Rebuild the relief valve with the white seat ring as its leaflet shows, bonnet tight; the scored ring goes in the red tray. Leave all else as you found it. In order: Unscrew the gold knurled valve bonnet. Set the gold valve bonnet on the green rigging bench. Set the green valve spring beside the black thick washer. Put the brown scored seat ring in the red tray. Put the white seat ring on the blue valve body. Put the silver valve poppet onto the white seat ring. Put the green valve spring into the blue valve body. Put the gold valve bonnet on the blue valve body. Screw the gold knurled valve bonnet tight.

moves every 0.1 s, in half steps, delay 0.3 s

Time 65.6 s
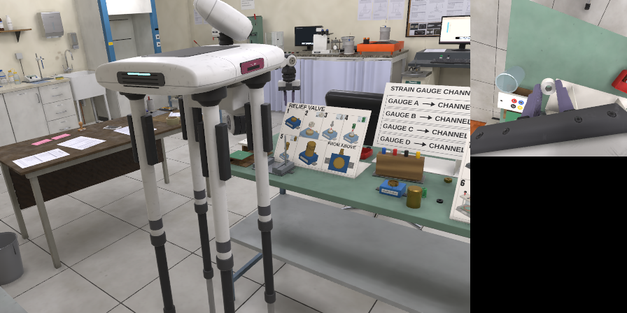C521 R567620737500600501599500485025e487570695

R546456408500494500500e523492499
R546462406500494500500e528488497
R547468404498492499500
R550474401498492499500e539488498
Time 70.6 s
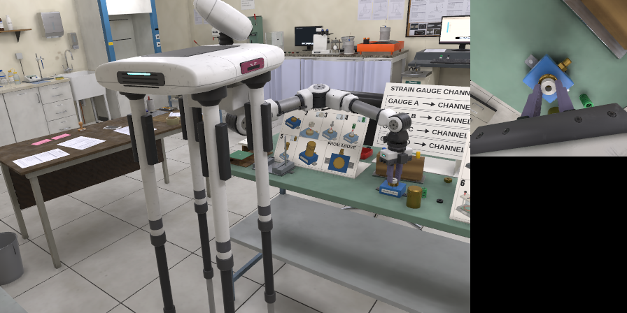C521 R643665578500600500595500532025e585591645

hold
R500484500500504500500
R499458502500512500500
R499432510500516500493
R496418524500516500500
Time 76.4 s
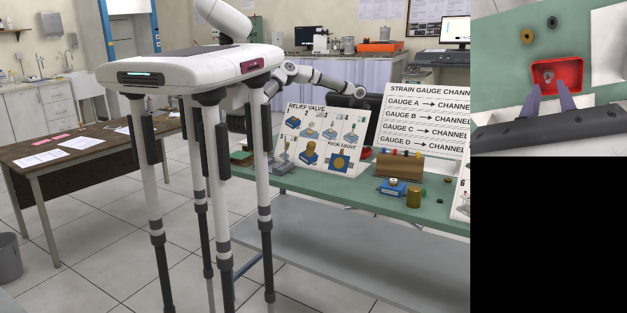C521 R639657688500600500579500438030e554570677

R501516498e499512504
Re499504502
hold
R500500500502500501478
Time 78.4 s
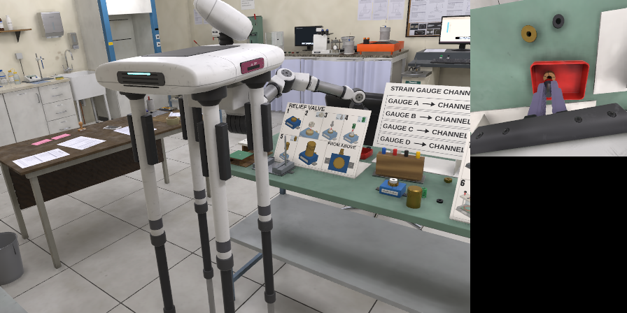C521 R639660688500600501584500446011e552579683

R494390479499484502500e488492504
R492392472499484502500e494486498
R493394464500484500500e497470489
R493400451500486500500e501472485
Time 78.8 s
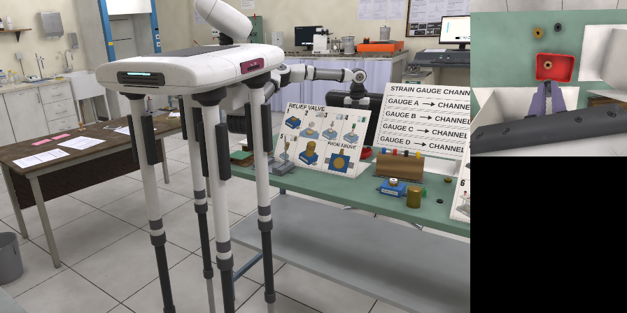C521 R638636686500600500590500456011e548573683

R493406441500486500500e502470482
R493418428500484500500e505466479
R493430415499484502500e511478480
R494448403499486502500e515484480
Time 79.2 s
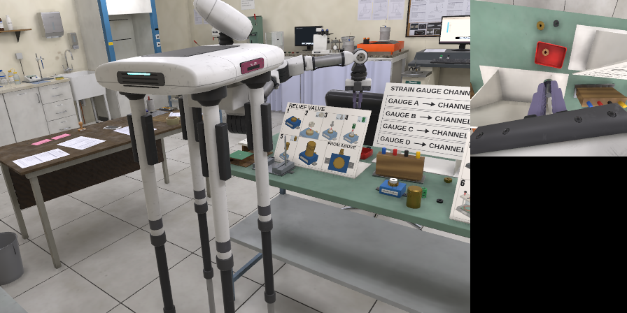C521 R636613677501600500594500466011e547568682

R499466396500486500500e519482475
R503486391500484500500e525494477
R505502390500484500500e535510478
R509518391500486500500e535510476
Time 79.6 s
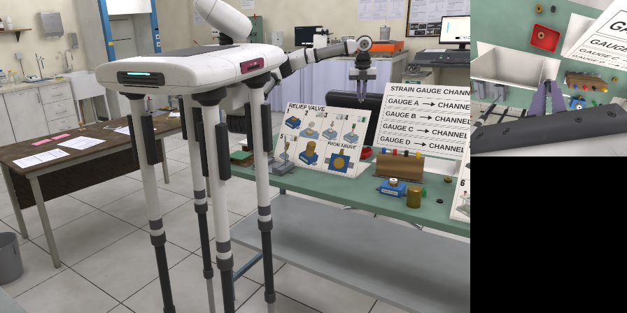C521 R635600658500600500597500477011e548562677

R510530394500486500500
R512540396498484499500
R511548398498484499500e546526471
R512556403500486500500e552542471
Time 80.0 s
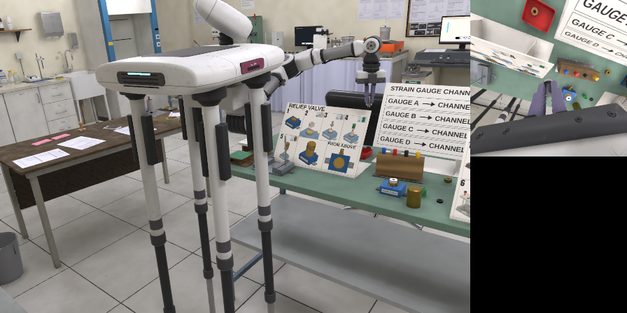C521 R636601634500600501599500489011e555562672

R513562405500486500500e549538468
R514564408500484500500
R513568410500484500500
R512572413498486499500
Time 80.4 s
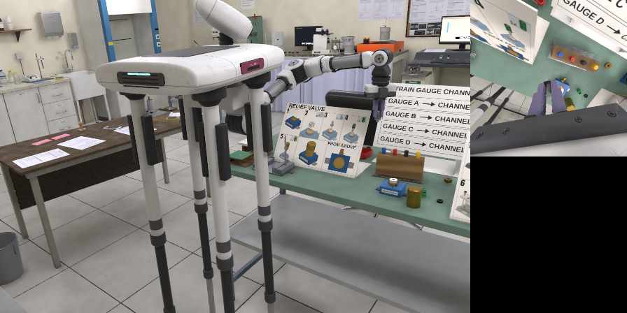C521 R638612613500600501600500500011e565567665

R510576419498486499500
R510582425501484498500
R510588432501484498500
R510590444500486500500
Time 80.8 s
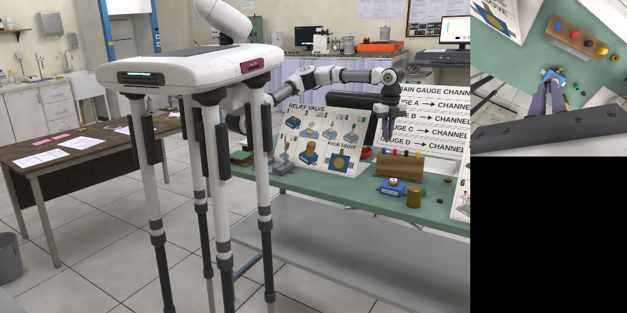C521 R641627593500600500599500512011e574573656

R507586460500486500500e520528471
R503572478499484497500e511520487
R501552492499486497500e504520499
R500528500500492500500
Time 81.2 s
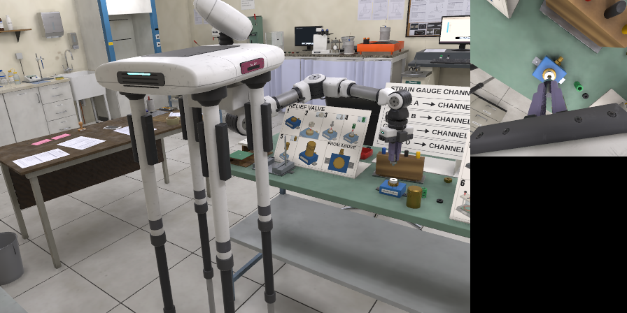C521 R643644581500600501598500522011e582581647

R500508500
hold
hold
R499504502
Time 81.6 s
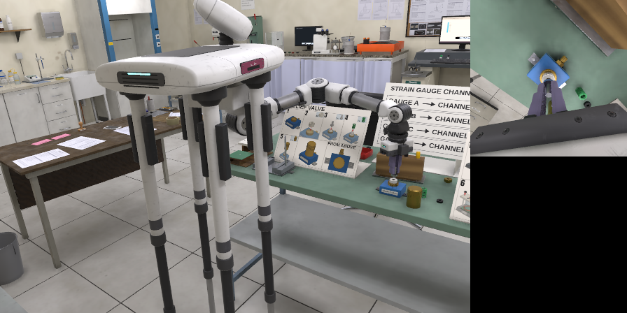C521 R643656578500600500595500531011e584585645

R499510502
R500512500
R498512499
R498514499
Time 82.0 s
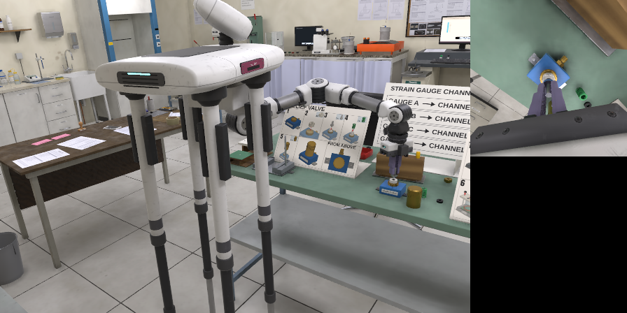C521 R643656578500600500595500531011e584585645

R500514500
hold
hold
R500500500
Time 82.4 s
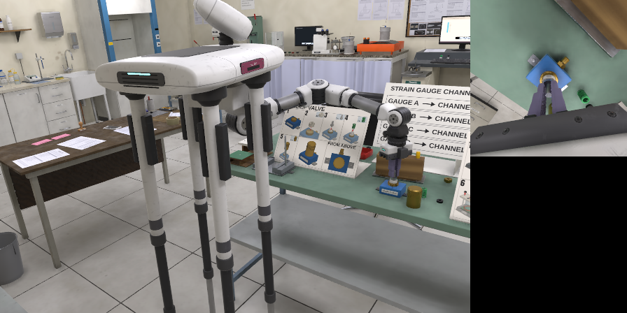C521 R643660578500600501595500531011e584587645

hold
R500500500498500499515
hold
hold
hold
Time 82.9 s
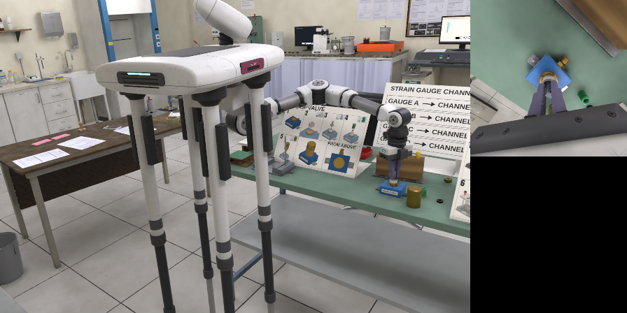C521 R643660578500600500595500531011e584587645

hold
hold
R500496500
R500476500
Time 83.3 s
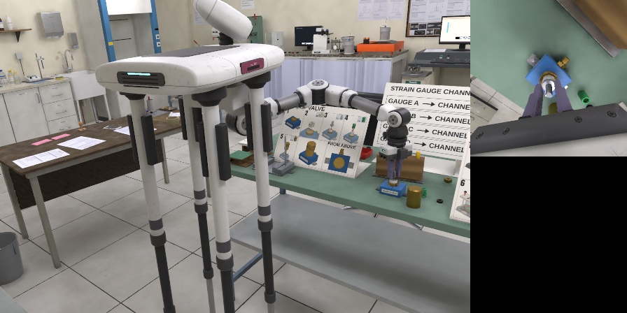C521 R643660578500600500595500531026e584587645

R502454501500500500513
R509450497
R521458488
R547472474
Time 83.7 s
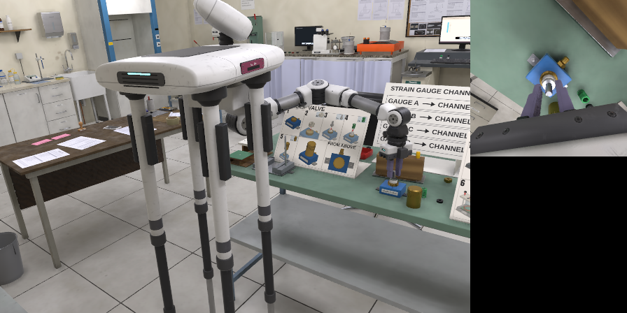C521 R643658578500600500595500531026e584586645

R569486464
R578506461
R576522462
R561544468502500501500
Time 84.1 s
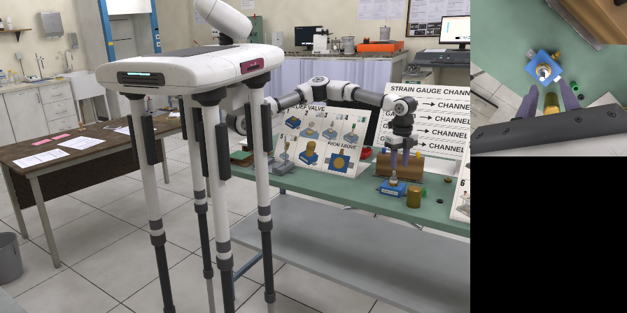C521 R649649575500600500595500531039e585584640

R544562477
R525568487
R514562496
R504538499
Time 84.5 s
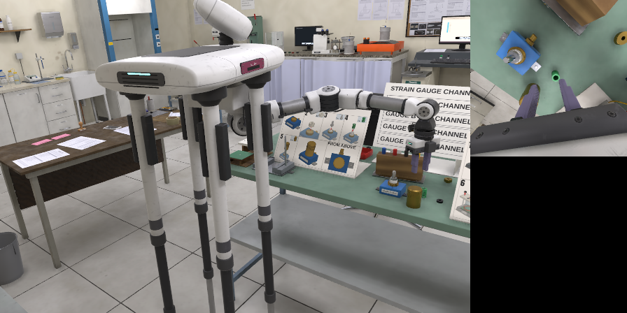C521 R664653567499600500595501531039e591591620

hold
hold
hold
R502524501
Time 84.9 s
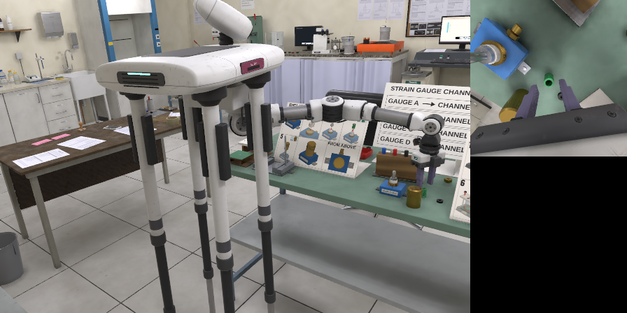C521 R668665565499600500595501531039e592599613

R502546501
R500546500
R500532500
R500516500
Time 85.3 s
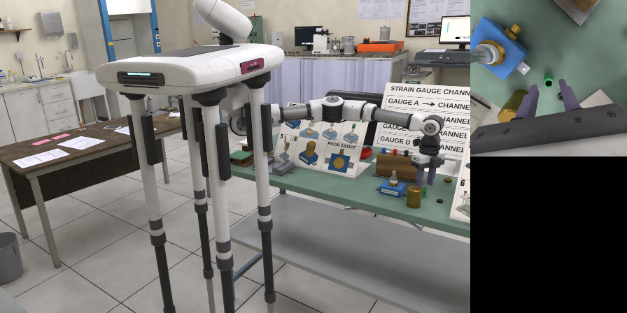C521 R668667566500600500595500531039e592599613

hold
hold
R500500500500500500479
hold
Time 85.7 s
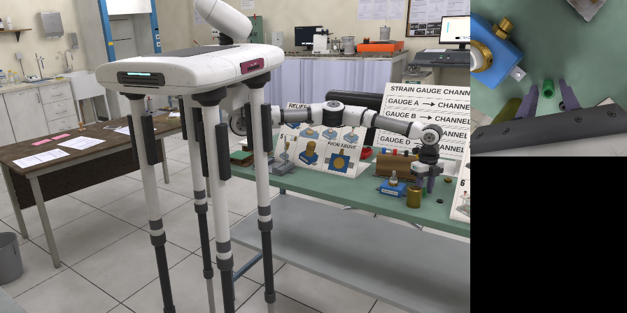C521 R668674566500600500595500531039e592603613

hold
hold
hold
hold
R500500500500500500496
